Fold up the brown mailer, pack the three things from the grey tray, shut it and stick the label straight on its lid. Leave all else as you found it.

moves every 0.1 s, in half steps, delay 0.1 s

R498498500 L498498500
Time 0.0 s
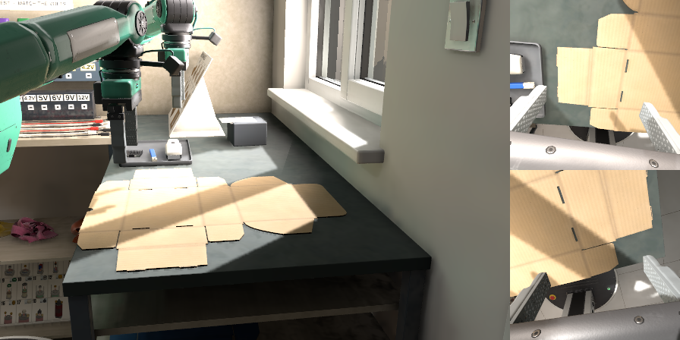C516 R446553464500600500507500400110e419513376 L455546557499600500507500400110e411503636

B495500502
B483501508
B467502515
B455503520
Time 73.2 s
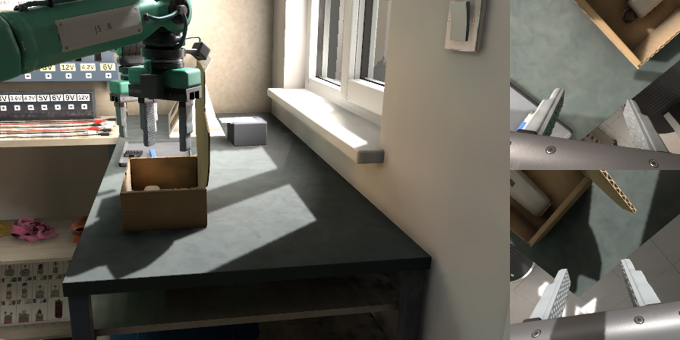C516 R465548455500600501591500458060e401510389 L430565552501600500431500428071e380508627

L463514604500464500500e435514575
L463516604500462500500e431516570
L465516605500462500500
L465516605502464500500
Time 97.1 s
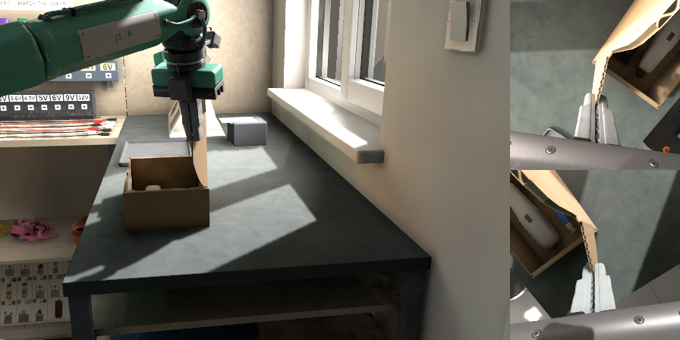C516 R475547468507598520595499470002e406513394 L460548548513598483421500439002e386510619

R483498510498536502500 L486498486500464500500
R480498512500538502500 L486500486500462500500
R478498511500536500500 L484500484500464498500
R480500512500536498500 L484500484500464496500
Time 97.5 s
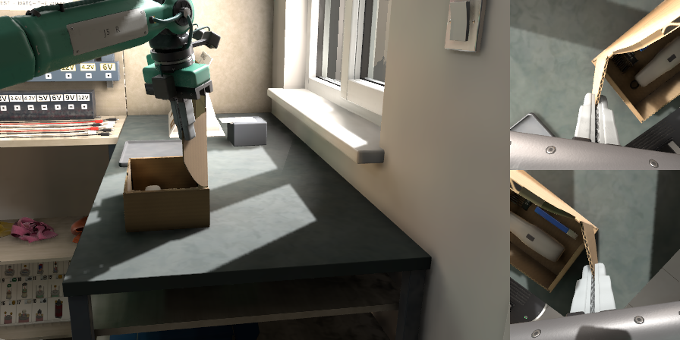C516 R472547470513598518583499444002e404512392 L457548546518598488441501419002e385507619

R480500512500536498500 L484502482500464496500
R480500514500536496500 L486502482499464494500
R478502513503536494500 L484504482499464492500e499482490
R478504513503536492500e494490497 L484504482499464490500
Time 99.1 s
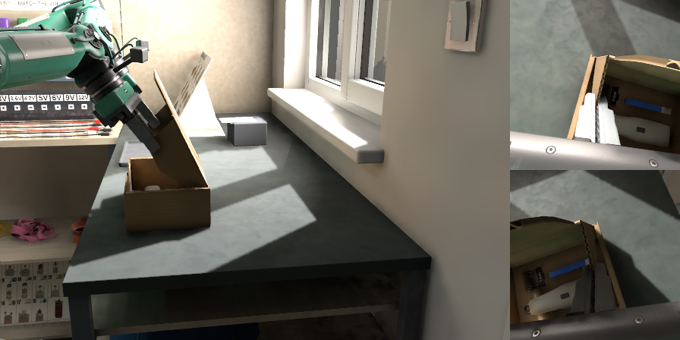C516 R456555479561579508505506400002e399511385 L446556532559579514530495405002e385496611

R480526496503498472500 L478528497506502470500e507506491
R484526496501496472500 L482528500505504472500e507506489
R486524496501496476500 L484526500505506476500e507508489
R490516499500498484500 L488518501504504482500
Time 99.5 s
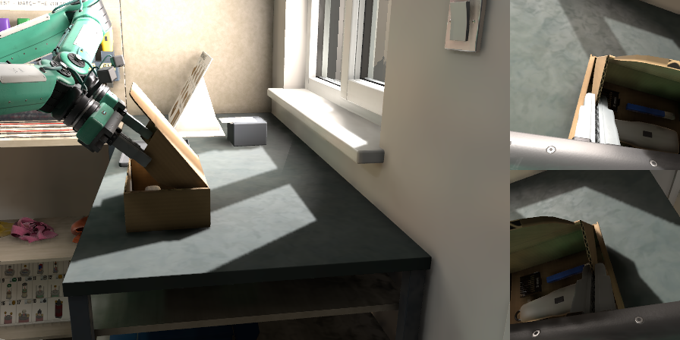C516 R452561478577563512509508401002e396517380 L442561531576563517527493404002e387496608

hold
L496502502
hold
hold
L498500496498498500524
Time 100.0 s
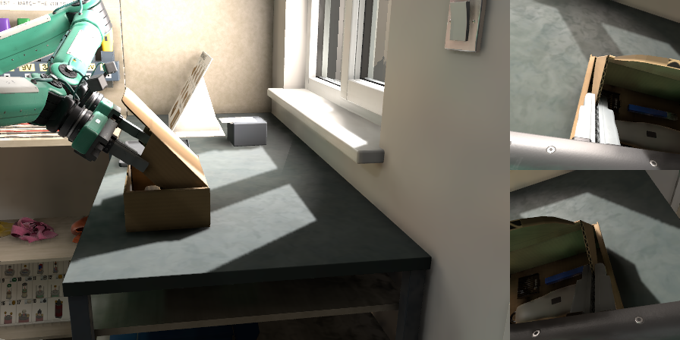C516 R451563478580558512510507401002e396519379 L441563531579559517525494403002e387497607

L495496493498498502528
R498498502 L475478491503508508500
L455460492508522513540
L453462504510530515540
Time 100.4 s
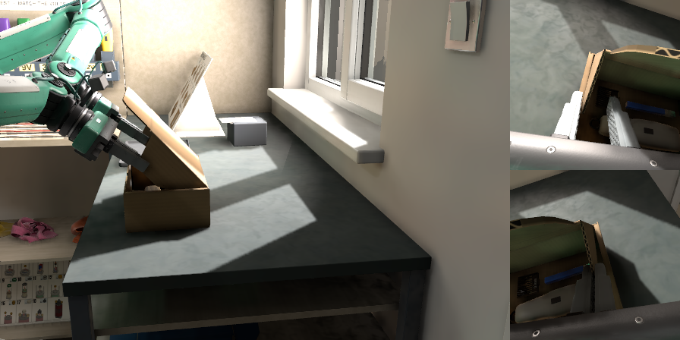C516 R451563477580559512510507401002e396519379 L439561530578561516524495403030e387495607

L461472519510530517540
L468480530510528517540e457482559
L472482533510530517500e454486561
L476482531510530517500
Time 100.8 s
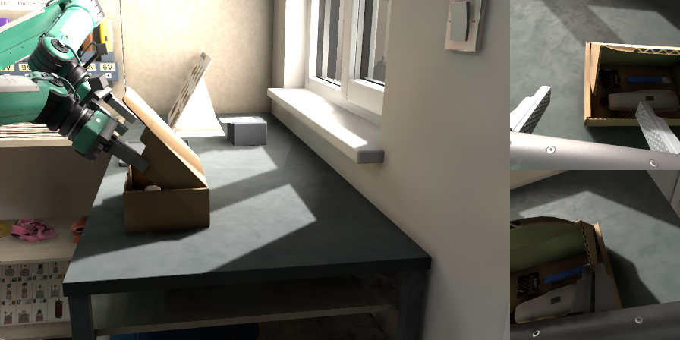C516 R451563478580559512510507401002e396519380 L430555533572569505502504400110e379490618

L480484530510530517500
L487486527510530517500
L492486519510528517500
L498486514510528517500
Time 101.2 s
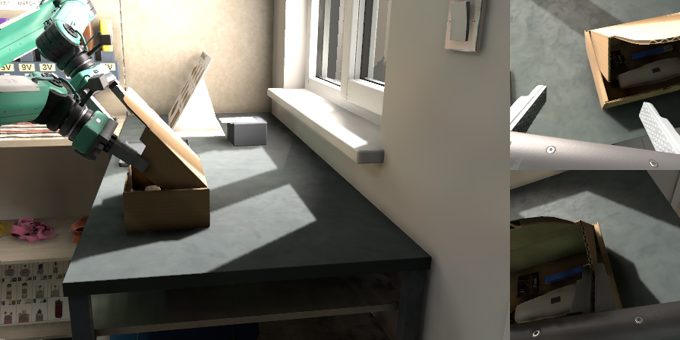C516 R451563478580559512510507401002e396519380 L426552539562578494478511403110e370489629

L501486512510530517500
L505488511510530517500
L507488509510530517500e498502504
L507488505510530517500
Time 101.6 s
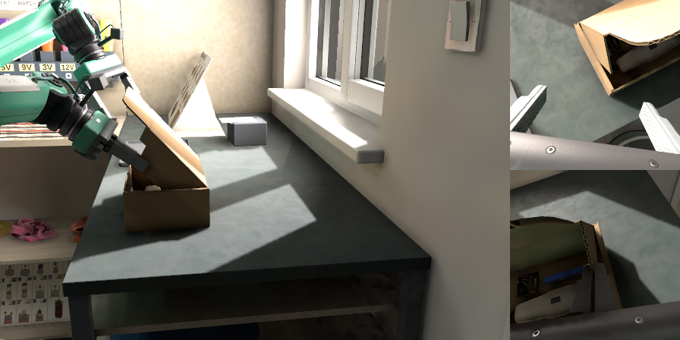C516 R451563478580559512510507401002e396519380 L426549541549586488455513412110e366491634

L508488503510530517500
L508490499512528518500
L510490497512528516500
L511492493510530515500
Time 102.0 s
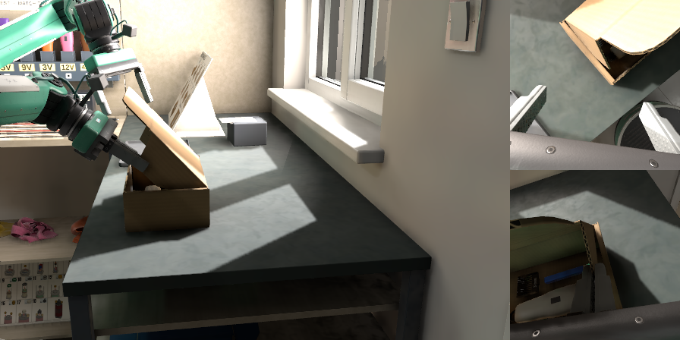C516 R451563478580559512510507401002e396519380 L429547542533593485435511425110e368491632

L511492489510530517500
L512494485510530517500
L512494481510530515500
L513496477510528515500e534500452
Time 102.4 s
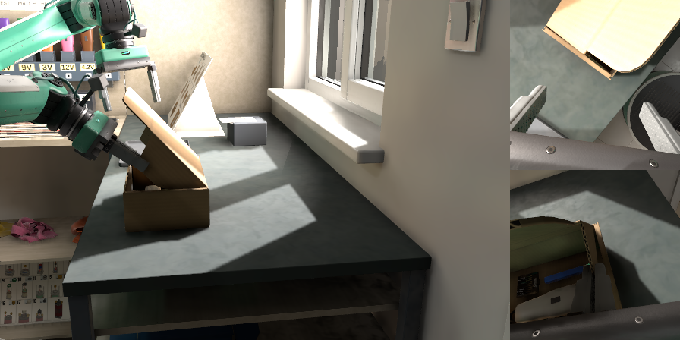C516 R451563478580559512510507401002e396519380 L432545540517598487418507443110e374493626

L514496469510528517500e537498442
L515498458510530517500
R498498502500500498500 L517500442510528515500
L517504424509522511500
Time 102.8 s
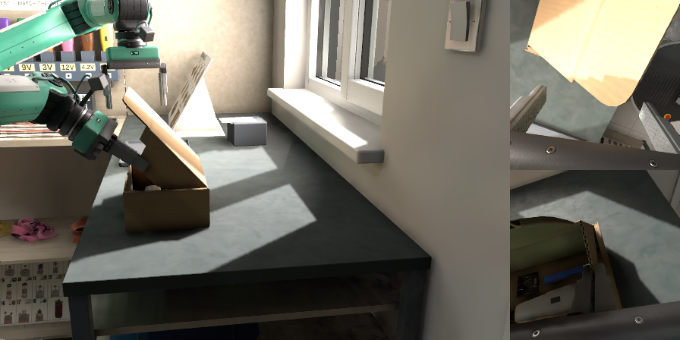C516 R451563478580559512510507401002e396519380 L435545533502600492407499464110e383493614

L517506407505516507500e541506396
R498498500 L516508401503512506500e538508388
L513508409503510506500e531514395
L501512444502506502500e517512440
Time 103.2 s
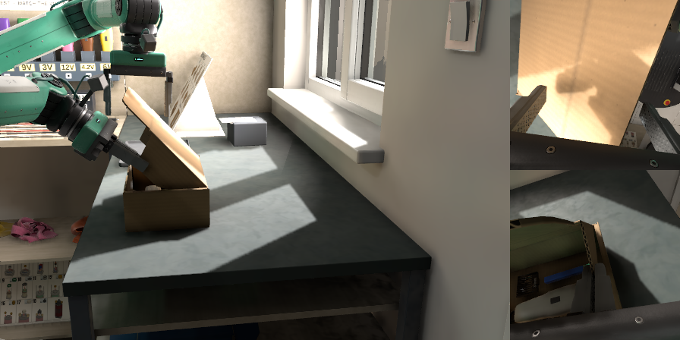C516 R451563478580559512510507401002e396519380 L440546513493600497403492477110e392495591

L488512480
L488506503
hold
hold
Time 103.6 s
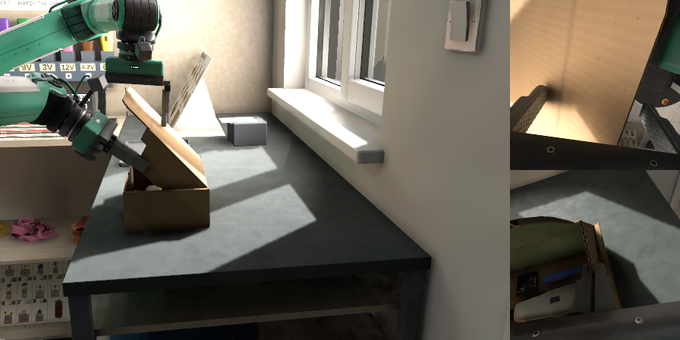C516 R451563478580559512510507401002e396519380 L439549506492600498403491479110e394496584

hold
R504496500500500500524
R504492497502500500538
R483476478502500504500 L496500502
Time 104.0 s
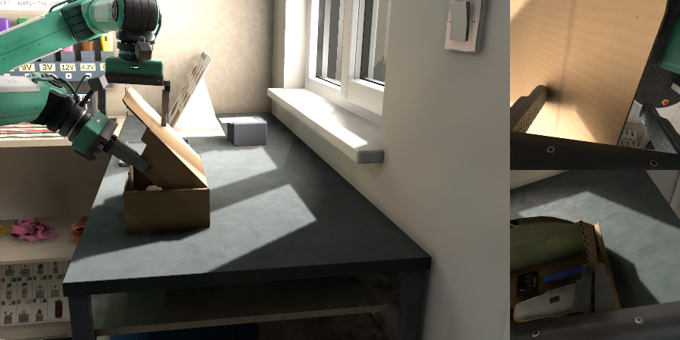C516 R452563477580559512510506401002e396519380 L440549506492600498403492479110e394496584

R457462457501498510500
R466470429502496516500
R494490413501494524540e414512429
R525504423500492532500e437506452
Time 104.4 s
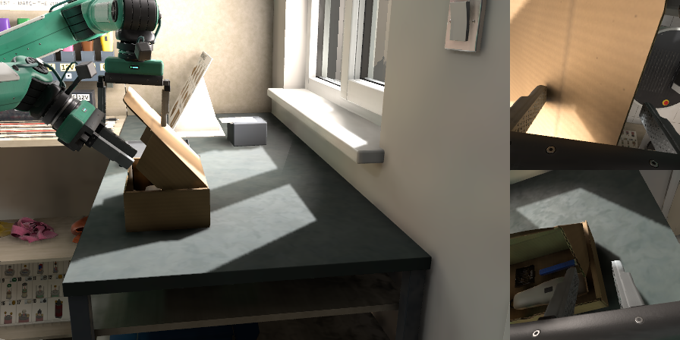C516 R446557468575565514511508401040e385519370 L439549506492600498402492479110e394496584

R544506451502492534500 L498500502500502502500
R562506487502492534500 L493506505500504502500
R573508513502492534500 L487512505500506502500
R576508523502492534500 L481520504500504504500
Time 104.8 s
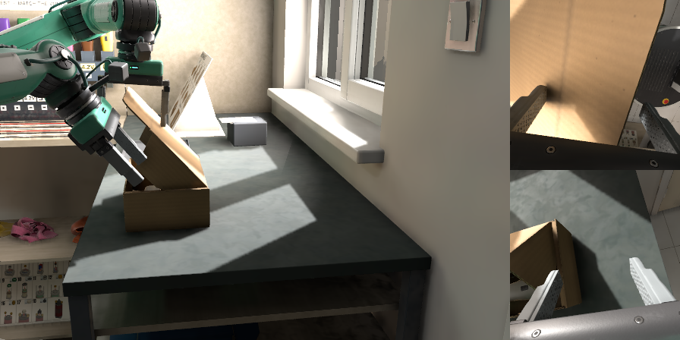C516 R456559456555581519514513402080e380519365 L439549506492600499402491481110e394496585

R574506523502492534530 L476524501497502506500
R573508531502492534500e575484576 L474526497499500506500
R567512542500492534500 L476526497499500506500
R555518563500492530500 L478528497499500506500
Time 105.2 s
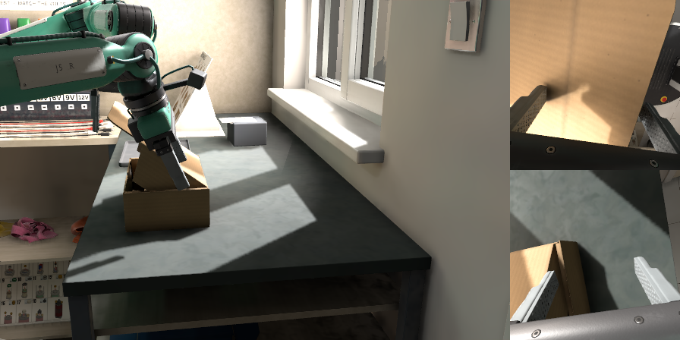C516 R473561461530593523516519403101e395515379 L435554506489599498402489483110e394499587

R544524582501494528500 L480528500
R535526591501494524500 L484526500500500504500
R529528596501494522500e561514614 L488522501499500506500e504512498
R515532594502496518500e548514605 L490518501
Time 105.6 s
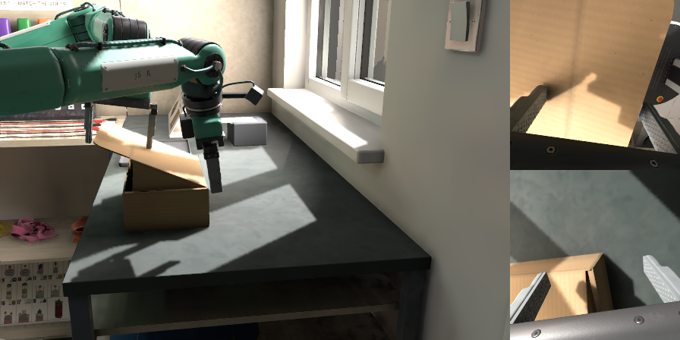C516 R484567478507597525517523404110e411517401 L431560505486599498403486483110e395502588

R501540591500498514500 L492510501
R482550584 L496504502
R467550575
R467530542
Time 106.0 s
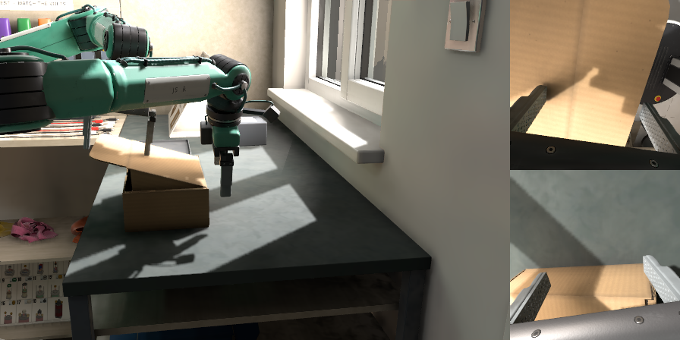C516 R485576498495597525516526405110e419521420 L430563505484599498403484483110e396503588

R476508511
R488498501
hold
R498498502500498500500
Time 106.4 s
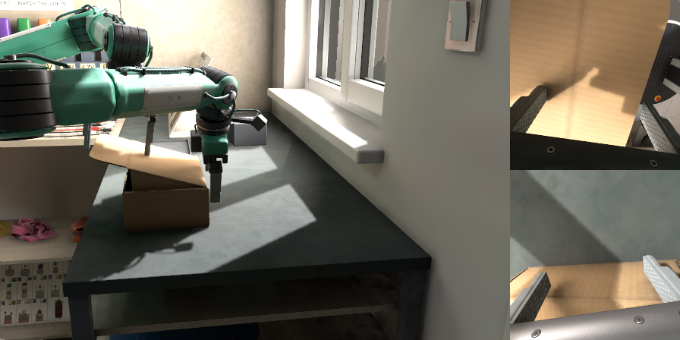C516 R480580503496597525516526405110e419522420 L430563505484599498403484483110e396503588

hold
hold
R496498502500498500500 L506502503500498500500
R494498503 L516506504500496500500
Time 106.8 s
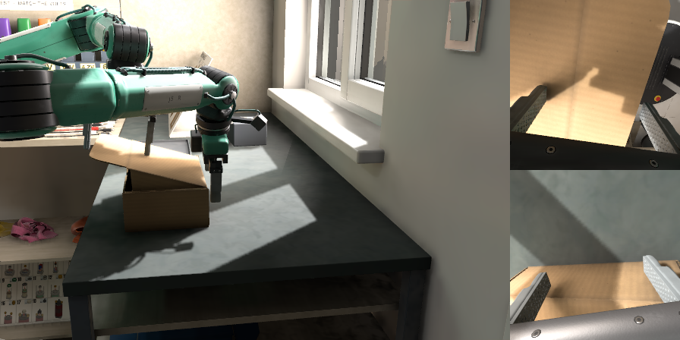C516 R480580503496597525517526405110e419522420 L430563505484599498403484483110e396503588

R494498503500498500500 L522506505
L520506504
R498498502 L514504504501500494500
L509500505501498488500
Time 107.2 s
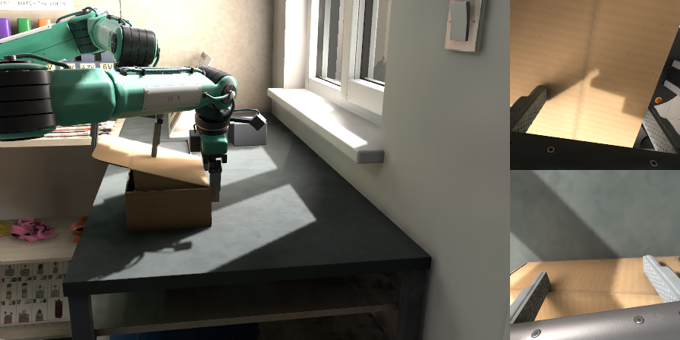C516 R479580503496597525519526405110e419523420 L434564505484599497403484481110e396504586

L509498505502498482500
L511498505503498478500
L515500506505500472500e492476501
L521502507506500468500e490472501
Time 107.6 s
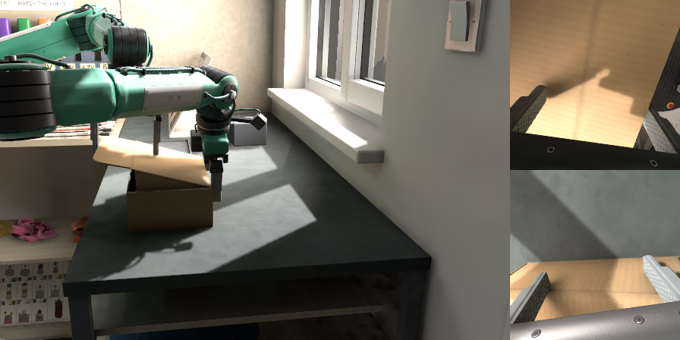C516 R480580503496597525518526405110e419523420 L435564505494600499402494481110e395502587

L527502509506498466500e490474501
L535504510506498468500
L537508511505498472500
L537512511503498476488
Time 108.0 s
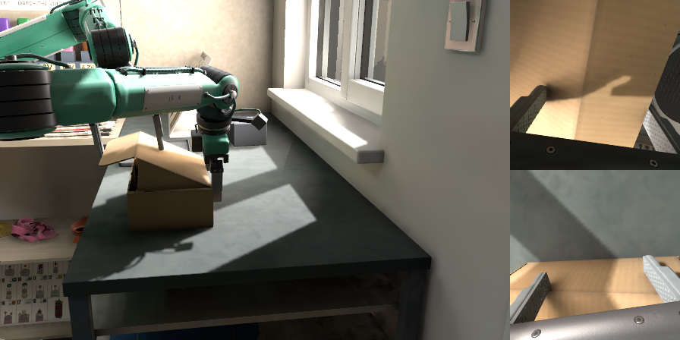C516 R480580503496597525518526405110e420523421 L439565506515599503403515482110e393496588

L535512510503498476500
L531514510505500478490
L527518507504500482490
L519512506502498484490
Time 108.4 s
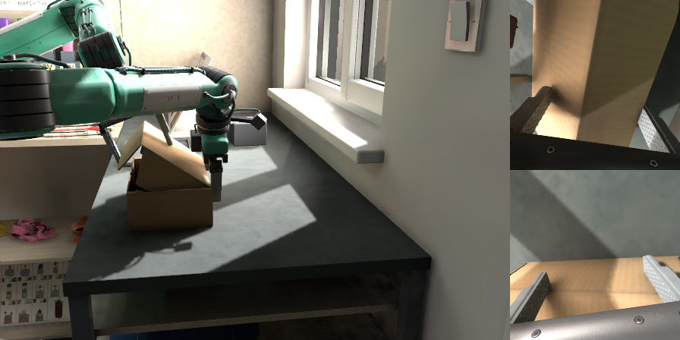C516 R480580503496597525518526405110e420523420 L446565507535594507408535483098e392493587

L503516504500498496492
L494518501497498510500
L492524501495500526500e512528503
L496526502493500537500
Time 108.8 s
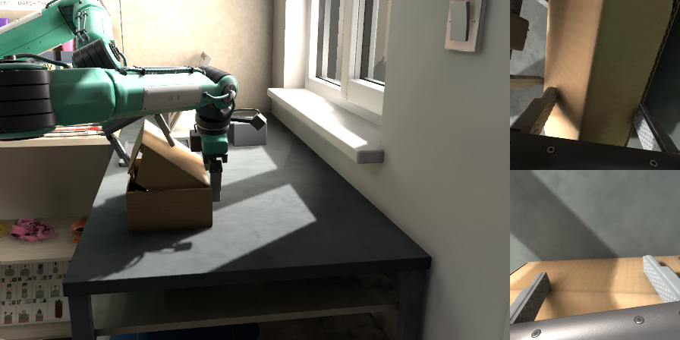C516 R480580503496597525518526405110e420523420 L448566508543590508412544483088e392492586

L498528504491498541500
L498518504492498535500
L496510503495500528500
L492510501495500524525
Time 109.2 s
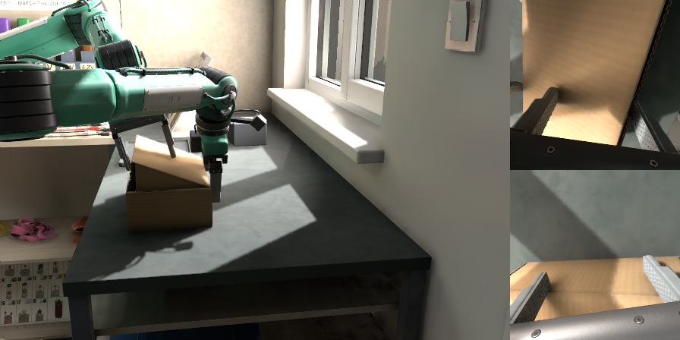C516 R480580504495597525518526405110e419523420 L447570508521598504404522481085e395499586

L478514497496500520500
L466516496496500516500
L474516497496500516500e504514500
L486518500496500518500e506520497
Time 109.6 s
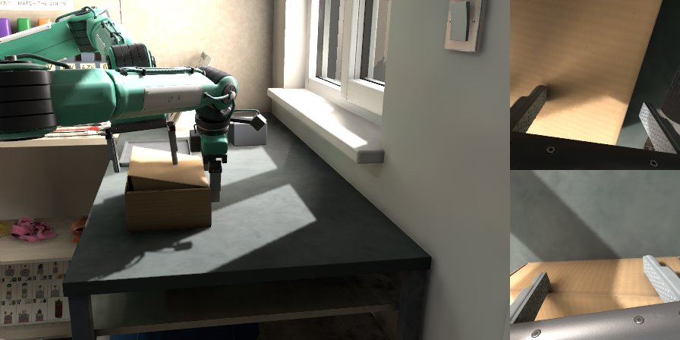C516 R479580504495597525518526405110e419523420 L444573507508600502402508481110e396503587

L494516501e509524495
L496510502
L496490502
L496472502
